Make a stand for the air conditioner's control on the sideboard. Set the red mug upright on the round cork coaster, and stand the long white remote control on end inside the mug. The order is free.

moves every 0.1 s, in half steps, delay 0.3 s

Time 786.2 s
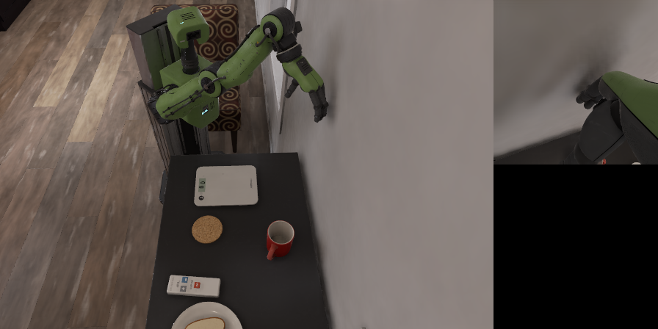C551 R537650423500600500573500432096t515488623i521606624m504606625r487607622e474656458

hold
R494498485497496499500
R485496460493490499500
R473498430484482500500
R461500405475474500500
R455506395466468501500
R453514396456468504500
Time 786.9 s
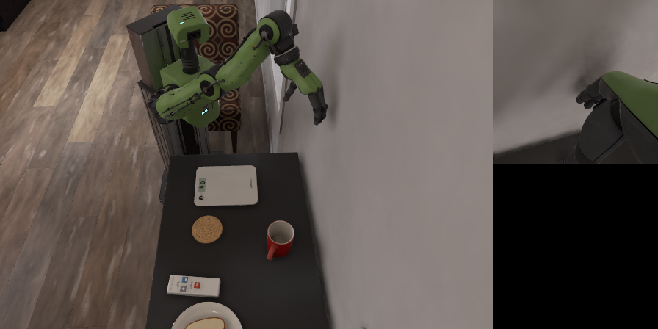C551 R535650418500600496577497436096t515488623i521606624m504606625r487607622e473657456

R459522413452468508500
R466528432450468512500
R475536452449470515500
R482544469450470517500
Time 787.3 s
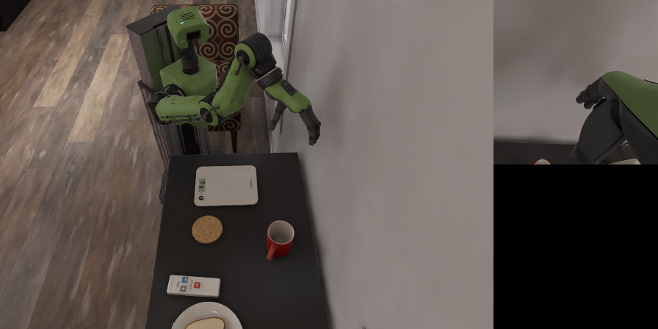C551 R525651395503595469589483458096t515488623i521606624m504606625r487607622e474670441

R488548482452472520500
R494548490454474521500
R498542497464478518500
R503532501474484515500
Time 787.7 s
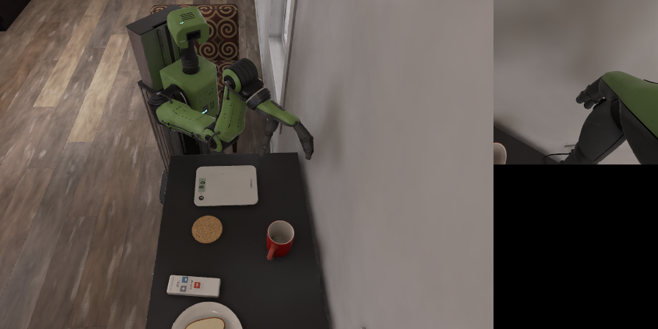C551 R521659385505577436598483487096t515488623i521606624m504606625r487607622e477689432

R503516501484490509500
R503506501
hold
hold
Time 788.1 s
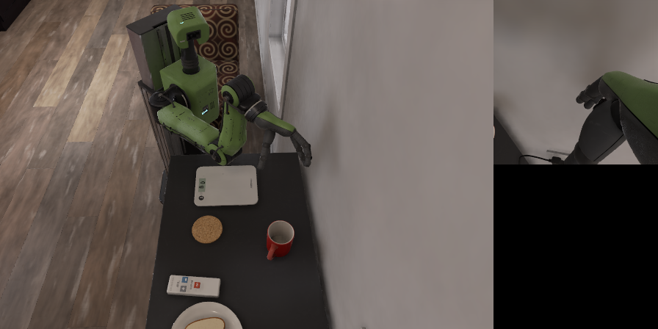C551 R521667383507560420600494504096t515488623i521606624m504606625r487607622e479705430

hold
R500500500
hold
Re502500499
hold
Re501502497
Re501502497
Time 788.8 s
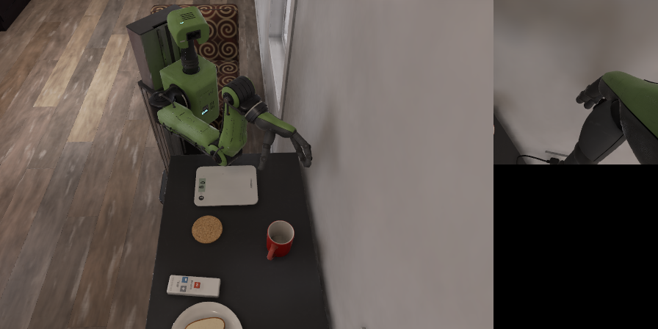C551 R521667383507559419600494505096t515488623i521606624m504606625r487607622e479706430

R500500500e501500497
Re501502497
Re501502497
Re501498497
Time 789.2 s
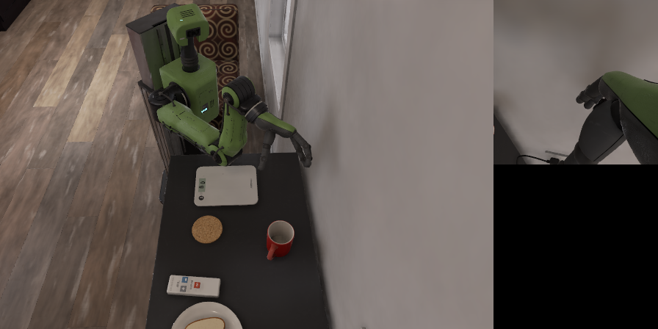C551 R521667383507559419600494505096t515488623i521606624m504606625r487607622e479706430

hold
hold
hold
hold
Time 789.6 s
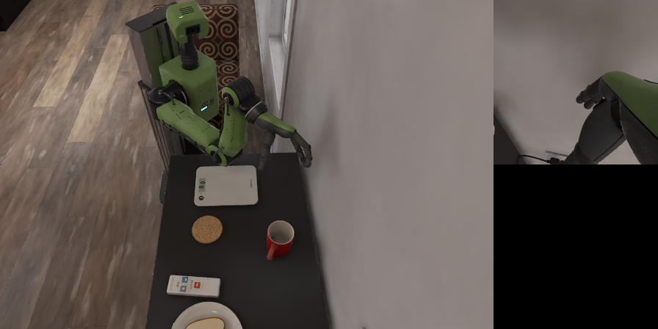C551 R521667383507559419600494505096t515488623i521606624m504606625r487607622e479706430

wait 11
R500496500
R500488500e500488500
R500480500e500480500
R500472500e500474500
R500468500e500468500
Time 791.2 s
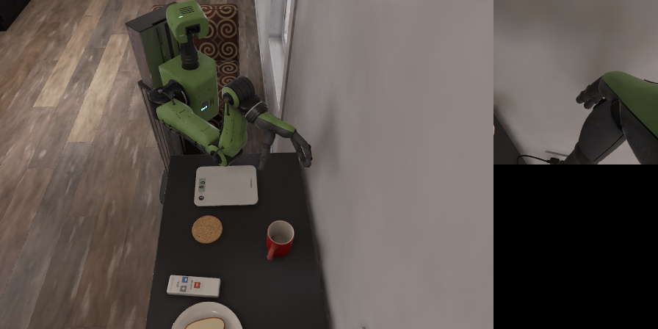C551 R521667383507559419600494505096t515488623i521606624m504606625r487607622e479706430

R500462500e500462500
R501456502e500456500
R499450503e500452500
R501452502e500452500
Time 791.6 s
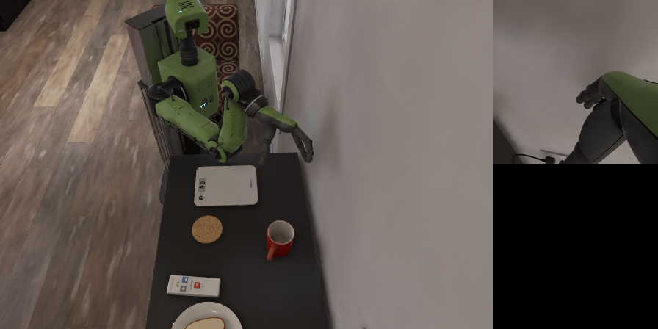C551 R521661383507559419600494505096t515488623i521606624m504606625r487607622e479700430

R500454500e500454500
R500456500e500456500
R500458500e500458500
R500462500e500462500
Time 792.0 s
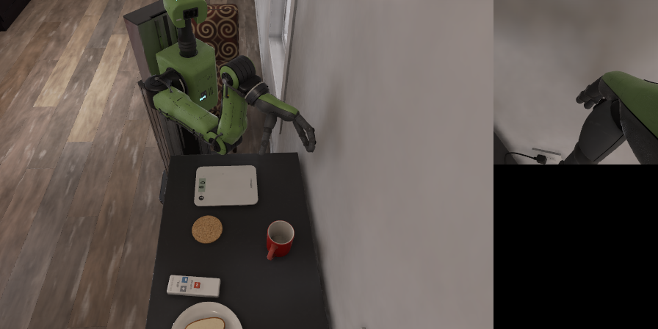C551 R521651383507559419600494505096t515488623i521606624m504606625r487607622e479690430

R500464500e500464500
R500464500e500464500
R500466500e500466500
R500468500e500468500
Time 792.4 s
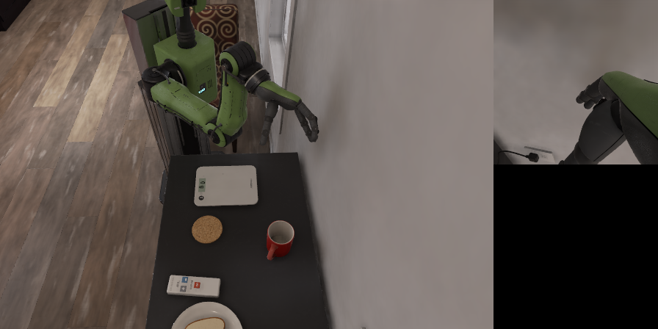C551 R521642383507559419600494505096t515488623i521606624m504606625r487607622e479681430

R500470500e502470499
R500466500e500466500
R500462500e500462500
R500460500e500462500
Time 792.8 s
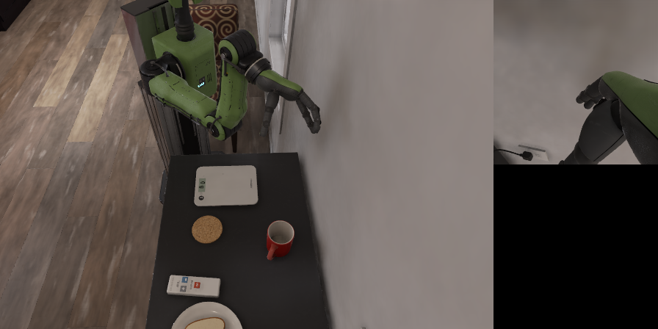C551 R521634383507559419600494505096t515488623i521606624m504606625r487607622e479673430

R501460502e500462500
R501462502e500462500
R500464500e500464500
R500468500e501466497
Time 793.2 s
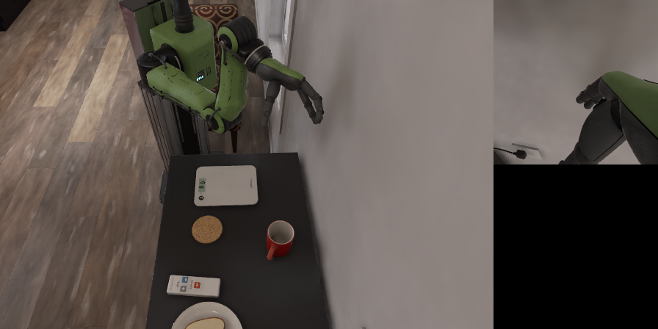C551 R521626383507559419600494505096t515488623i521606624m504606625r487607622e479665430

R500462500e500462500
R500460500e500460500
R501460502e500460500
R500464500e500466500
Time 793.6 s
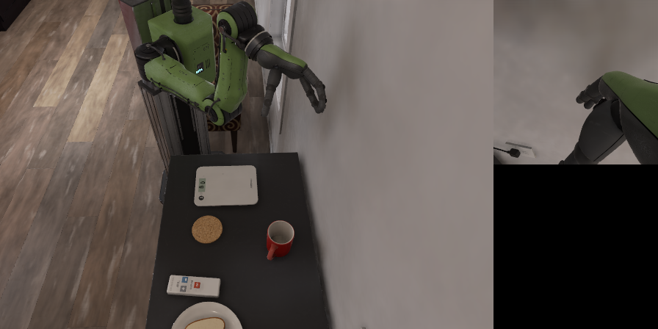C551 R521618383507559419600494505096t515488623i521606624m504606625r487607622e479658430

R500464500e500466500
R500464500e500464500
R500464500e500464500
R501468502e502468499
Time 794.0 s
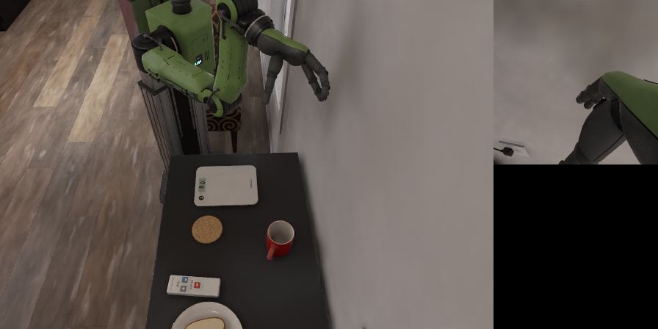C551 R521610383507559419600494505096t515488623i521606624m504606625r487607622e479649430

R501464502e500464500
R500460500e500460500
R500460500e500460500
R500464500e500464500
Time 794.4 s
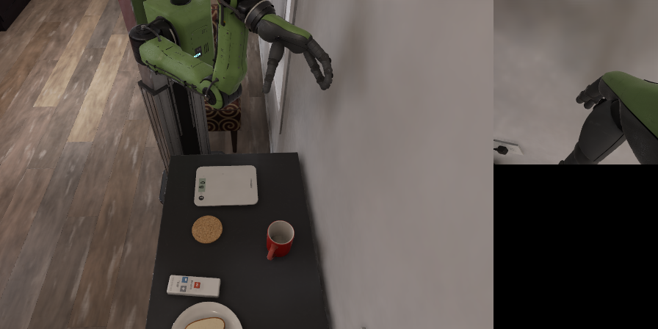C551 R521603383507559419600494505096t515488623i521606624m504606625r487607622e479642430

R500466500e500466500
R500468500e500468500
R500470500e501470497
R500466500e500466500
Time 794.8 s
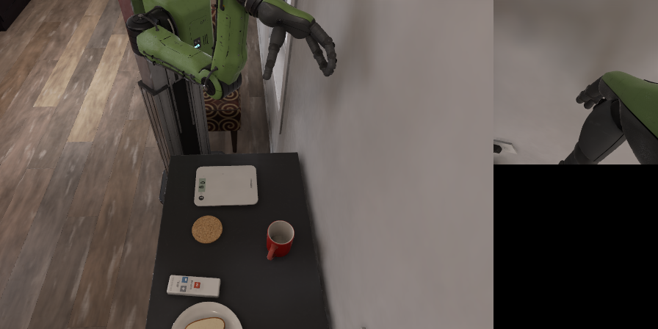C551 R521594383507559419600494505096t515488623i521606624m504606625r487607622e479633430

R500462500e500464500
R500460500e500460500
R501462502e500462500
R501468502e502470499
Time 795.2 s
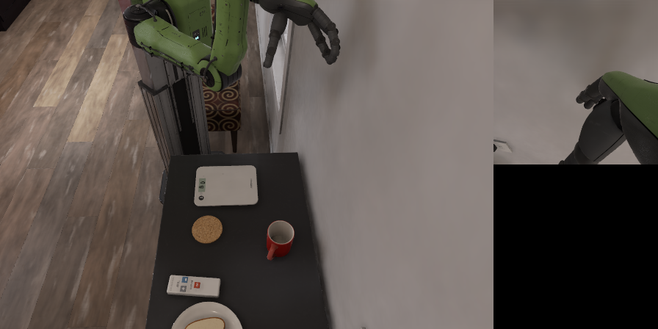C551 R521587383507559419600494505096t515488623i521606624m504606625r487607622e479626430

R500476500e502478499
R500484500e501484497
R500490500e500490500
hold
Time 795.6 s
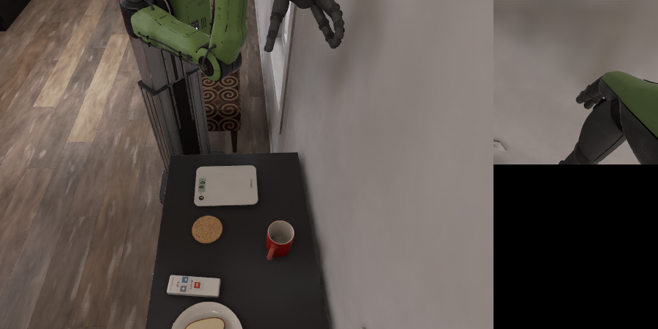C551 R521579383507559419600494505096t515488623i521606624m504606625r487607622e479619430

hold
R498522501
R496548500
R495580498501502502500
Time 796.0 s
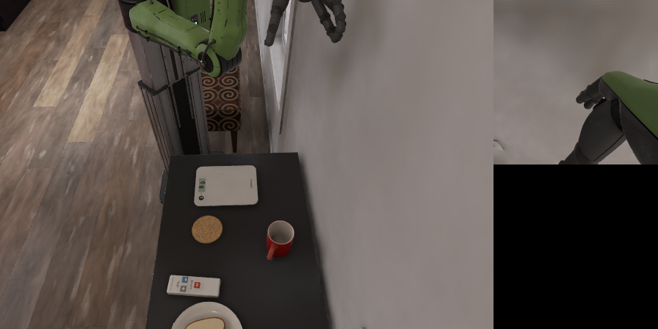C551 R521577383507559419600494505096t515488623i521606624m504606625r487607622e479616430

R494602497503502501500
R495616498
R497618502501500502500
R497618504
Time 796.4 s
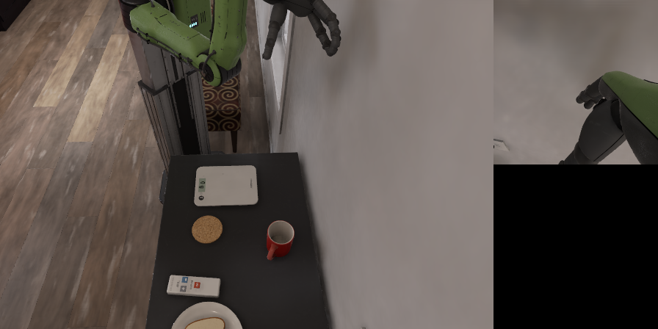C551 R520587383507559419600494505096t515488623i521606624m504606625r487607622e479626430

R497620504501500502500
R498620505502500503500
R498620505
R498618508501500502500
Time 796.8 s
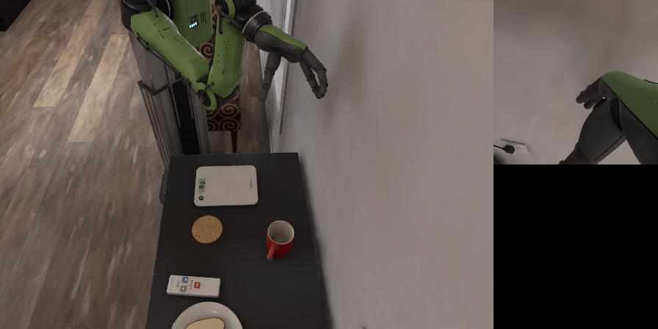C551 R520612383506559420600495504096t515488623i521606624m504606625r487607622e474650434

R498620508501498502500
R498620508
R498620508501498502500
R498620508
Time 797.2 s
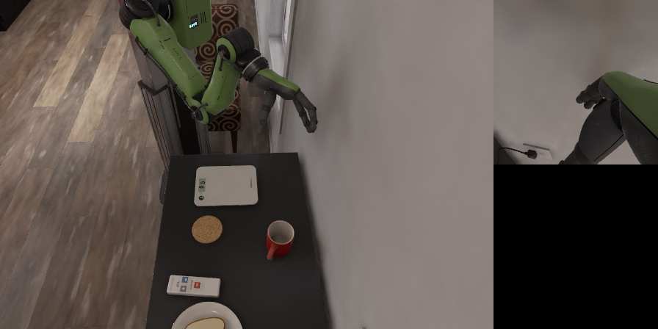C551 R519639385506560421600496505096t515488623i521606624m504606625r487607622e466670442

R498620508501498502500
R498620508
R499622507501498502500
R504620503
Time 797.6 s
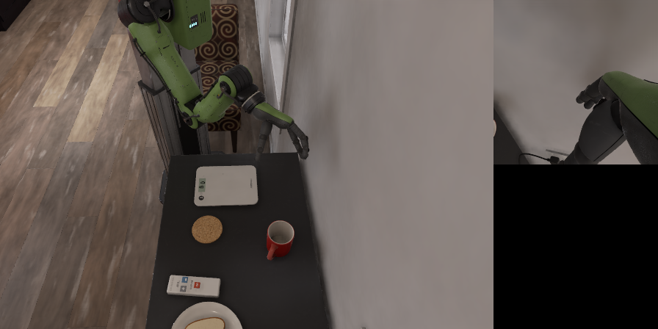C551 R518665386506561421600498506096t515488623i521606624m504606625r487607622e455686454

R507618496501500502500
R516606484501500502500
R522592474501500502500
R520564470501502502500
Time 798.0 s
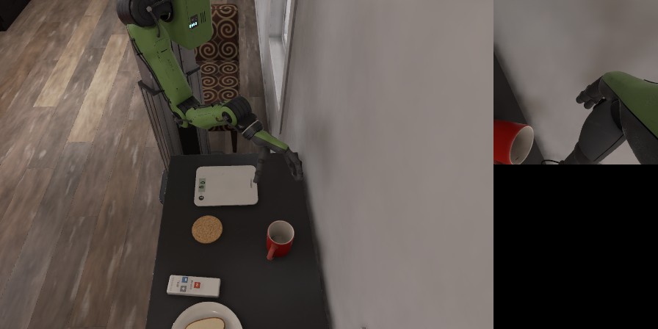C551 R518691387506561421600499506096t515488623i521606624m504606625r487607622e444694464

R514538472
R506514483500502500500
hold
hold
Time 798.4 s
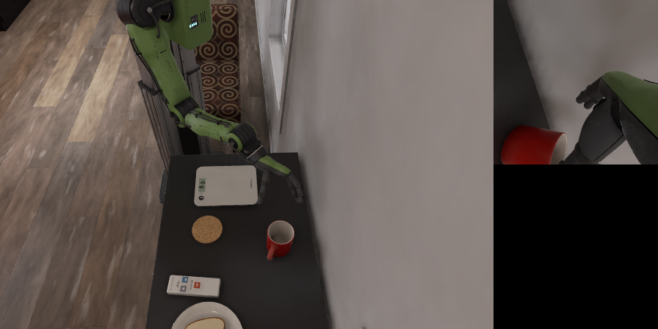C551 R522711382504562422600500506096t515488623i521606624m504606625r487607622e443695464

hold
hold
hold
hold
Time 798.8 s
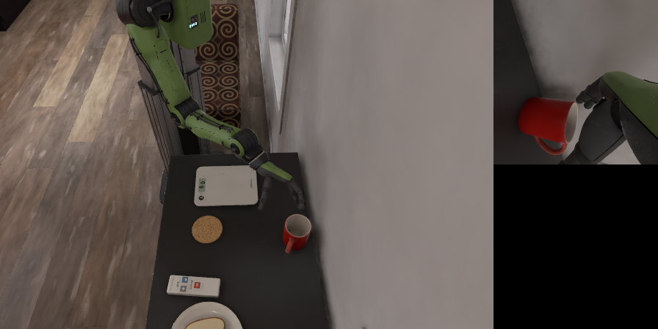C551 R522713380504562422600500505096t515488623i521606624m504606625r487607622e444694462

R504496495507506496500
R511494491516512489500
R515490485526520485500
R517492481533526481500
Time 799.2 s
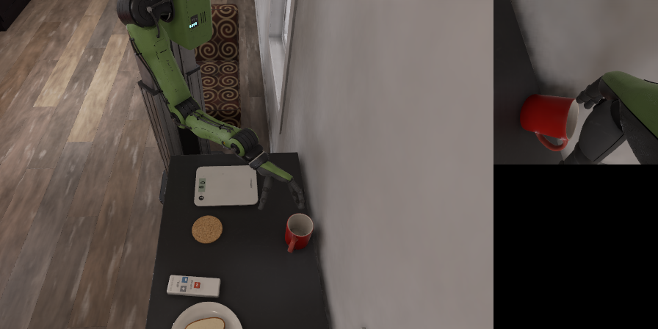C551 R522713380504562422600500505096t515488623i521606624m504606625r487607622e444694462

R520490478537530480500
R521494479539532480500
R519494480539534480500
R518496479537534480500
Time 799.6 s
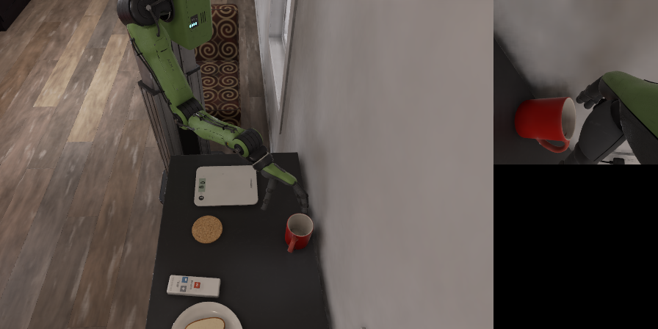C551 R525712378501575434599490490096t515488623i521606624m504606625r487607622e448691457

R518498479537536480500
R516498480538536481500
R516498480536538482500
R514500481534538483500
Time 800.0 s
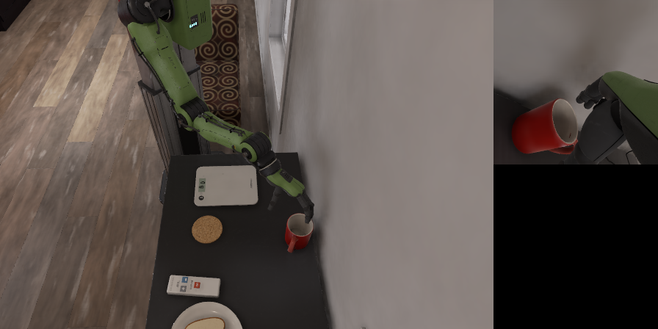C551 R529711374500591458591482462096t515488623i521606624m504606625r487607622e453684449

R514502481534540483500
R513504482534540483500
R513506482532540484500
R512510484529538486500
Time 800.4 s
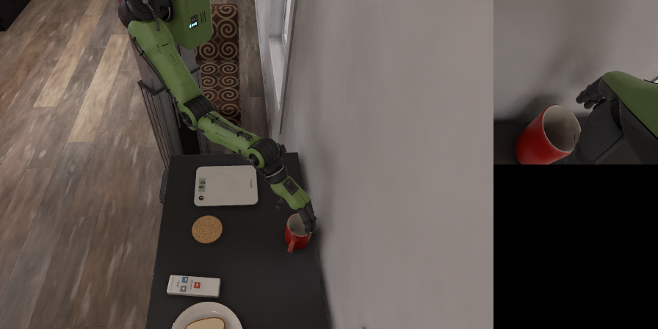C551 R533712370505599484574485434096t515488623i521606624m504606625r487607622e459676443

R511528491520524491500
R509546500509510495500
R508546502
R506534503
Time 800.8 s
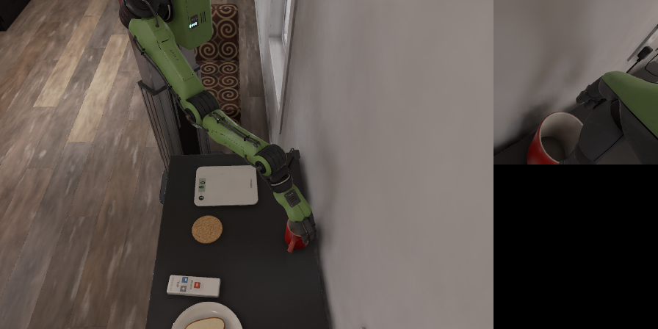C551 R536713367515599505550497413096t515488623i521606624m504606625r487607622e463667437

R504516503
hold
hold
hold
